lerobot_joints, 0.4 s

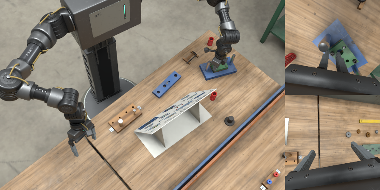R joints 108 53 -117 112 -67 -18 -57, 560 -391 271, 40 -11 -91, 35 -90 26, 110. L joints 62 63 -85 86 -69 -11 133, 449 512 68, 0 0 -100, -39 92 0, 21. Torso joints 906. Base. Camera 1124 -446 1679, -40 26 -88, 53 85 1
{"right_j1.pos": 108.1, "right_j2.pos": 52.5, "right_j3.pos": -117.0, "right_j4.pos": 112.2, "right_j5.pos": -66.9, "right_j6.pos": -18.1, "right_j7.pos": -57.1, "right_grip.pos": 100, "left_j1.pos": 62.3, "left_j2.pos": 63.4, "left_j3.pos": -85.5, "left_j4.pos": 86.1, "left_j5.pos": -68.7, "left_j6.pos": -10.8, "left_j7.pos": 133.2, "left_grip.pos": 19, "t1.pos": 905.9, "forward.pos": 0.0, "left.pos": 0.0, "turn_left.pos": 0.0}

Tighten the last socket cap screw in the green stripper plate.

{"right_j1.pos": 108.1, "right_j2.pos": 52.5, "right_j3.pos": -117.0, "right_j4.pos": 112.3, "right_j5.pos": -66.9, "right_j6.pos": -18.1, "right_j7.pos": -57.0, "right_grip.pos": 100, "left_j1.pos": 64.6, "left_j2.pos": 63.5, "left_j3.pos": -89.3, "left_j4.pos": 86.5, "left_j5.pos": -67.1, "left_j6.pos": -9.8, "left_j7.pos": 117.4, "left_grip.pos": 0, "t1.pos": 906.2, "forward.pos": 0.1, "left.pos": 0.0, "turn_left.pos": 0.0}
